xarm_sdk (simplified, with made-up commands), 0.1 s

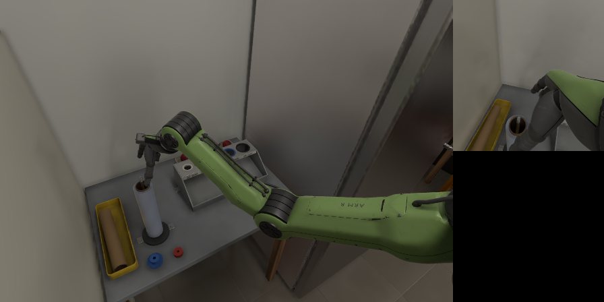R 731 -249 322, 29 30 -91, 72 -69 0, 71, tips 15 -12 123, 15 106 123, 6 43 77, -10 40 66. Base. Camera 332 137 813, 28 -71 -64, -92 -38 2
arm.set_servo_cartesian([731.3, -248.8, 322.3, 179.8, -25.0, 46.4])
arm.set_gripper_position(633)
arm.move_thumb(15.3, -11.8, 122.7)
arm.move_index(15.4, 105.8, 123.3)
arm.move_middle(5.9, 43.5, 76.9)
arm.move_ring(-9.8, 40.3, 66.1)
base.move(0.0, 0.0, 0.0)

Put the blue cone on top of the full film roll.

arm.set_gripper_position(631)
arm.move_thumb(15.3, -11.3, 123.1)
arm.move_index(16.2, 104.9, 123.5)
arm.move_middle(5.9, 43.5, 74.7)
arm.move_ring(-9.7, 40.3, 66.2)
base.move(0.1, 0.0, 0.0)
